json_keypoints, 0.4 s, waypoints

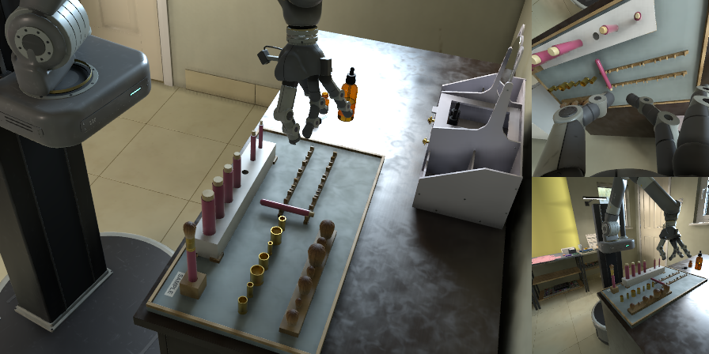R 486 211 165, 18 -23 -96, 20 96 -19, 20, tips 0 -23 176, 30 122 159, 0 20 178, -30 125 157. Base. Camera 893 -698 865, -36 68 -64, 87 49 3
{"arm": {"points": [464.1, 238.3, 279.3, 482.1, 191.8, 168.3, 490.0, 230.0, 160.7], "thumb": [0.0, -22.6, 176.0], "index": [30.3, 122.0, 159.4], "middle": [0.0, 20.4, 178.3], "ring": [-30.3, 125.0, 156.6]}, "base": [0.0, 0.0, 0.000]}

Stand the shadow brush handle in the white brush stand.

{"arm": {"points": [539.7, 178.6, 228.7, 518.1, 144.1, 114.1, 516.4, 183.6, 109.4], "thumb": [0.0, -22.8, 175.9], "index": [30.3, 126.0, 155.5], "middle": [0.0, 20.5, 178.2], "ring": [-30.3, 124.3, 156.4]}}
